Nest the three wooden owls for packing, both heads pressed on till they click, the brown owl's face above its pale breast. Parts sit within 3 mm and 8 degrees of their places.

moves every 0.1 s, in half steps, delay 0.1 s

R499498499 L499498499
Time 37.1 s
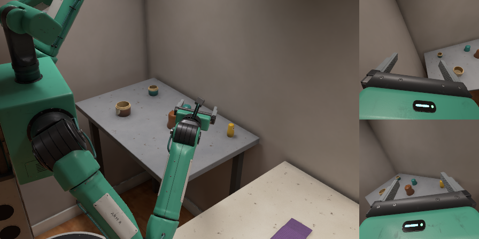C531 R519654530523507597596511476110e478713414 L370615647573529562547544424110e410558592

B500498496
B498494486
L498498496 B496489472
B494484459
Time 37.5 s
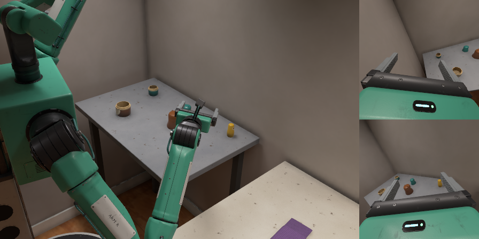C531 R520654525526508596596511473110e477713411 L375615646575529560545544422110e412558590

B493480447
B492476438
B490473432
B489472428
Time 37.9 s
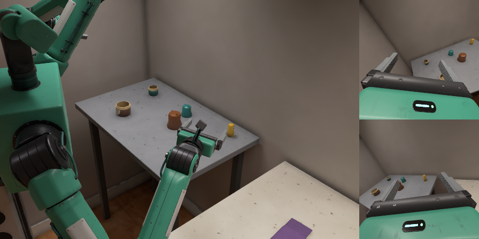C531 R525654489542507591590511458110e465713387 L402615633584529546531544416110e428558574

B489472426
B490473428
B491475435
B492478442
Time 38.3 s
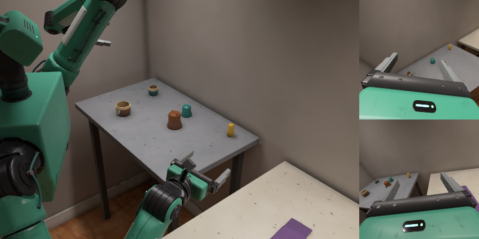C531 R522654443560507579579511439110e441713358 L432615611592529527512545411110e445558548

B493481451
B495486464
B497491478
hold
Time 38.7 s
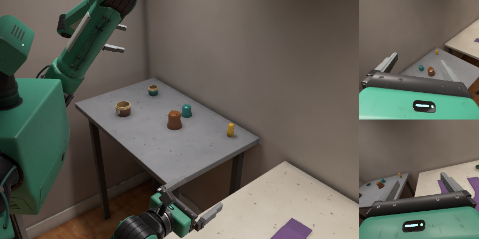C531 R515654416570507571570511429110e421713341 L448614594594529515500545411110e454558528

hold
R499498506 L499502506
hold
hold
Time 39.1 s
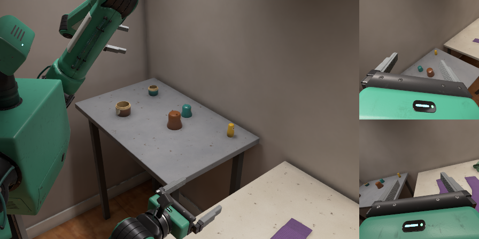C531 R515654416571507570569511429110e419713339 L449615594595529514500544410110e454558526

hold
hold
hold
L523518505498500502460e492494488
L549538508493500503460e515510489
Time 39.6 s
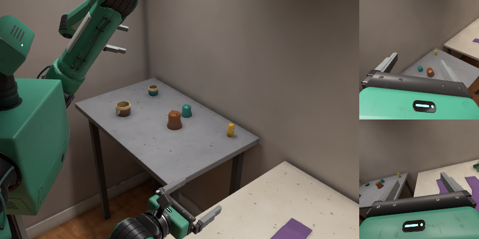C531 R515654416571507570569511429110e419713339 L449615594595529514500544410110e454558526

L562546507493500505460
L567552504492500507480
L571556495491500506500
L574560487491500506500
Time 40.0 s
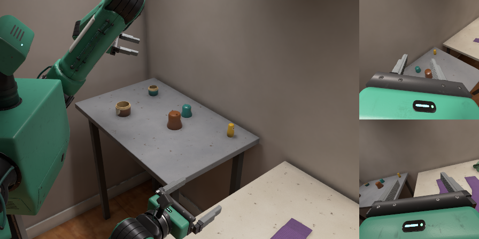C531 R515654416571507570569511429110e419713339 L462625595594533512498540408060e460563524

L576564479491500506500e541542462
L579568474491500506500e535542458
L577568474489500506500
L578568478488502508500
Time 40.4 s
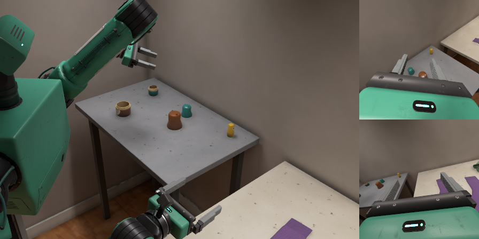C531 R515654416571507570569511429110e419712339 L480639591592538509496532405060e469572517

L579568482490502508500e531546468
L581568485491500506500e528544473
L583568487489500506500e527544479
L584568487489500506500e526544483
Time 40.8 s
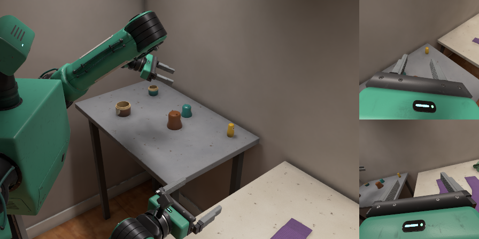C531 R515654416571507570569511429110e419713339 L498654587590543505494524403060e476581511

L582568489491500506500e523544487
L582566489490500508500e522544490
L582566489490500508500e522544494
L583566487491500506500e520542500
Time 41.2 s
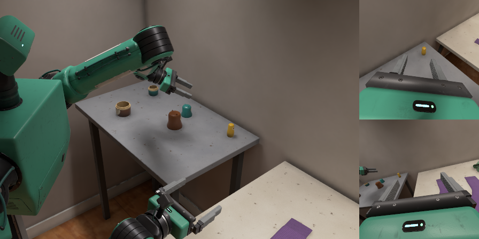C531 R515654416571507570569511429110e419713339 L517669585588548501493516402060e481591508

L584566487489500506500
L584566489489500506500
L582566489491500506500e520548510
L580562490491500506500e519546516
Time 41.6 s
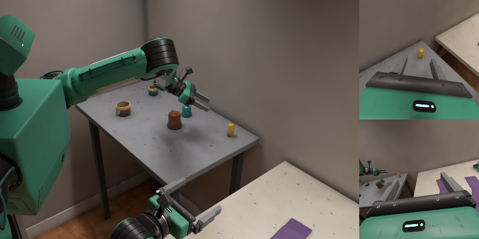C531 R515654416571507570569511429110e419713339 L536684582585552496492507401060e486600509

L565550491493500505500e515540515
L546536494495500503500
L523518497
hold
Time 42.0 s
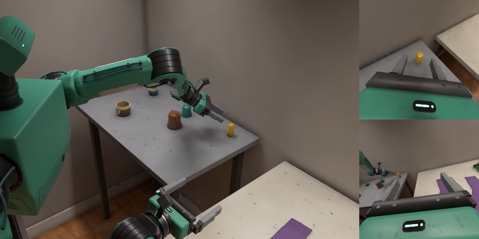C531 R515654416571507570569511429110e419713339 L550696580583555493491501400060e489608512

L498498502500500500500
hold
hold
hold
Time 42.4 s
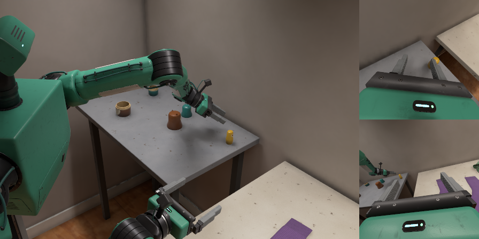C531 R515654416571507570569511429110e419713339 L551697579583555493491500400060e489609512

L490494471
L482494441
L486496430e488490448
L496504440
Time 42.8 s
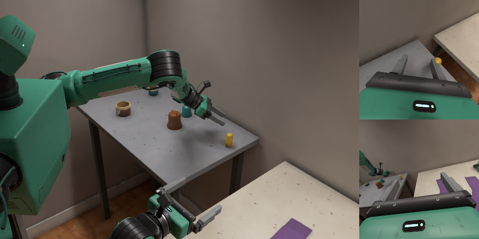C531 R515654416571507570569511429110e419713339 L549696573583555493491500400060e488608506

L518522463
L534540483
L538540494
L529532498e510528512
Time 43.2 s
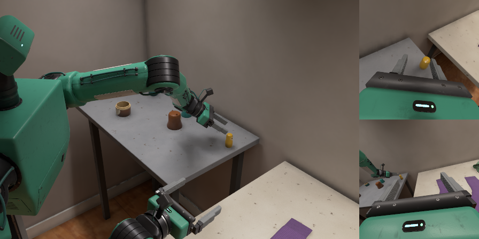C531 R515654416571507570569511429110e419713339 L553701564583555493491500400060e488611500

L515516499
L504502501
hold
hold
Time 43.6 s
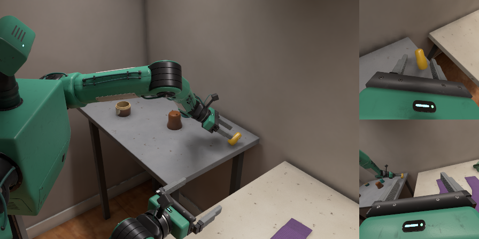C531 R515654416571507570569511429110e419713339 L557706564583555493491500400060e489614501

hold
hold
L498498502
L496496501
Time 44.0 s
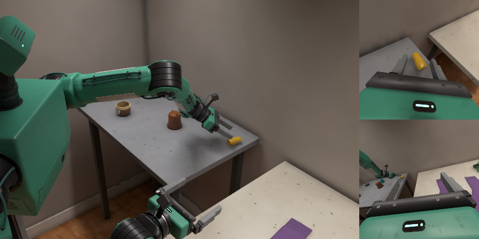C531 R515654416571507570569511429110e419713339 L557706564583555493491500400060e489614501

hold
hold
hold
L498498502500500500460
L498498502500500500460
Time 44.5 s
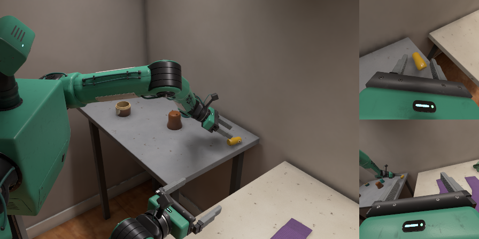C531 R515654416571507570569511429110e419713339 L557705564583555493491500400060e489614501

L498498500500500500460
L500498500500500500463
hold
hold
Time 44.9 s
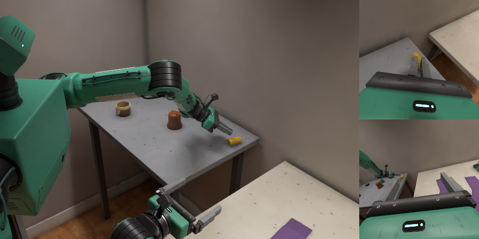C531 R515654416571507570569511429110e419713339 L557705564583555493491500400000e489614501

L495482503
L492452507
L482434519500498500500e489456506
L467438538500494500500e490456518
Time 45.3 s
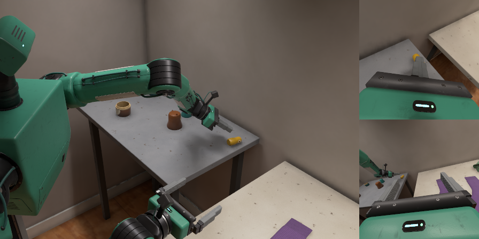C531 R515654416571507570569511429110e419713339 L557701565583555493491500400000e488611501

L450458563498490500500e496470528
L436478580498486500500e502484539
L430488589500482500500e504490548
L427490591500482500500e504492548
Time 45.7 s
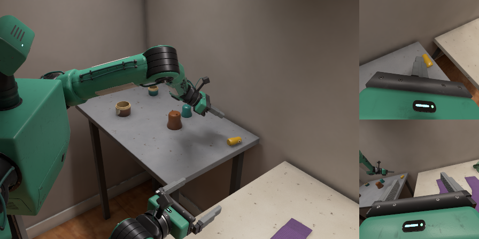C531 R515654416571507570569511429110e419713339 L547691577584555499498500400000e486603506

L426490590500482500500e504498556
L425490592500480500500e502498558
L430490589500480500500e500496557
L428492589500482500500e499498561
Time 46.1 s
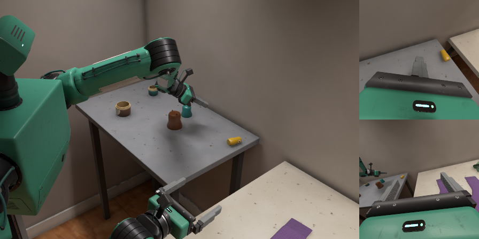C531 R515654416571507570569511429110e419713339 L531689597583555510513500401000e487601518

L427490591500482498500e499502563
L426490590500482500500e496502565
L426490590500480500500e494502566
L426490590500480500500e490500567
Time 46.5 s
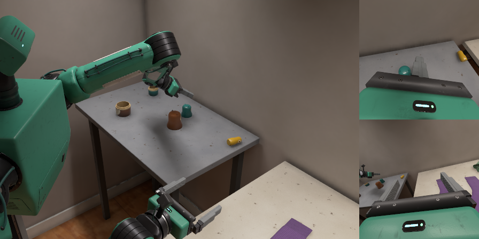C531 R515654416571507570569511429110e419713339 L515688617581555522526500403000e486601532

L426492589500482500500e488506567
L426490589500482500500e486508567
L426490590502480500500e484508566
L426490590502480500500e482508564
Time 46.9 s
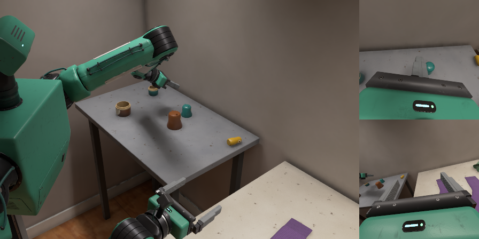C531 R515654416571507570569511429110e419713339 L499686636577555533539499408000e483602548

L426494587500482500500e480512565
L432502580500482500500e478514563
L446514562500486500500
L465532538
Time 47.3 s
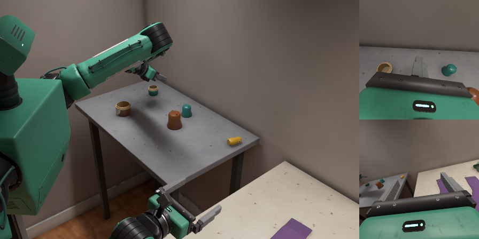C531 R515654416571507570569511429110e419713339 L483685655571555543552500414000e478603562

L484532517
L495516505
hold
hold
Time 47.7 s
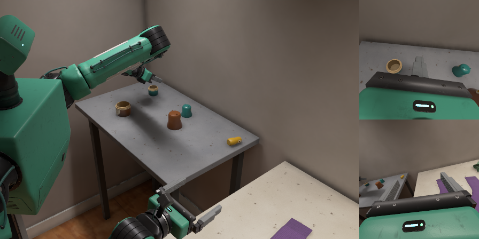C531 R515654416571508570569511429110e419713339 L479691661570555545554499416000e477608569

hold
hold
L498498498
L499496496
hold
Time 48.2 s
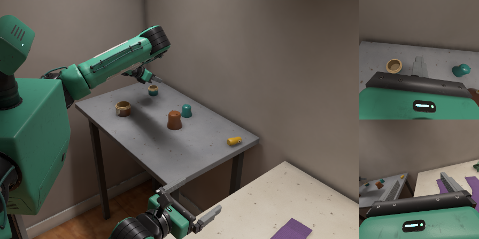C531 R515654416571507570569511429110e419713339 L479691661570555545554500416000e477608569

hold
hold
L516498475499500504540
L537496451496502509540
L554494430493502513540e527476422
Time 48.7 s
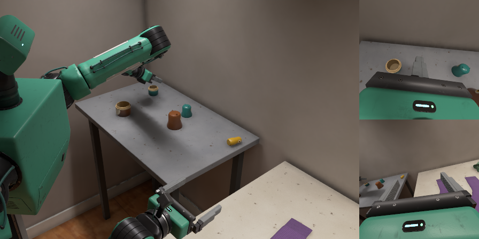C531 R515654417571507570569511429110e419713339 L480691659570556545554500416004e478608566

L560494421491502514540e525472411
L561494417491502514526e522474405
L561494417492502517500e516474403
L562496419490502516500
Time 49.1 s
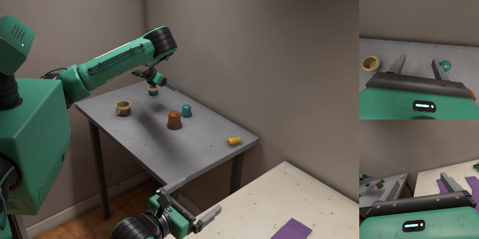C531 R515654416571507570569511429110e419713339 L494690643564565540553500415070e483603548

L565498418491502514500
L562500419491502514500e503484417
L560502419490502516500e497482426
L562502419490504516500e495484429
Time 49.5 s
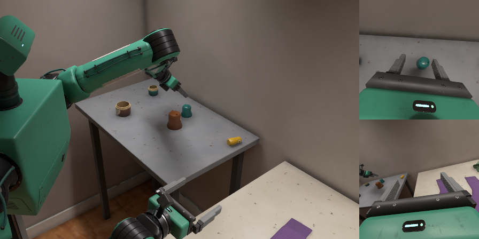C531 R515654416571507570569511429110e419713339 L508691625556575535552501414070e485598529

L563504417491504514500e496490434
L562506419493502515500e494496440
L562508421493502515500
L562510419491502514500
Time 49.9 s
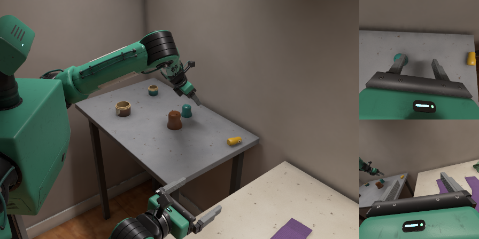C531 R515654416571507570569511429110e419713339 L522692607548583528550501413070e484595514

L562512419491502514500
L562514421491502514500
L562516421491502514500
L562516421491502514500
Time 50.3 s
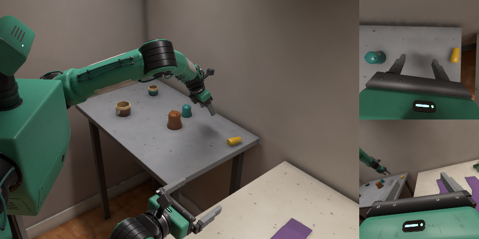C531 R515654416571507570569511429110e419713339 L536695589538590522548501413070e484599502

L560518421491502512500
L559516423493502513500
L557516426493502513500
L547514441494502511500
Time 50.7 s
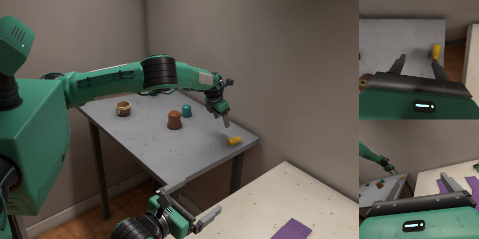C531 R515654416571507570569511429110e419713339 L550699572529594516547501412070e485608494

L531510460494502507500
L515502479
hold
hold
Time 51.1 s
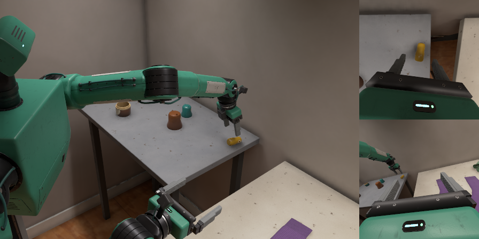C531 R515654416571507570569511429110e419713339 L558701561523597512546500411070e486613492

hold
L500500502
hold
L500510502
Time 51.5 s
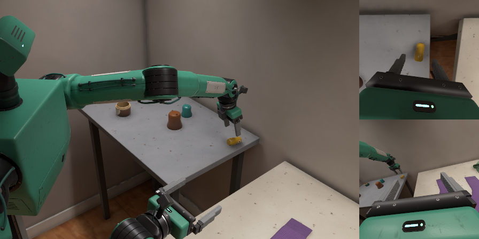C531 R515654416571507570569511429110e419713339 L558701561523596512546500411070e486613492

L504532501500498500500e510520512
L506548501
L504554501
L500550500
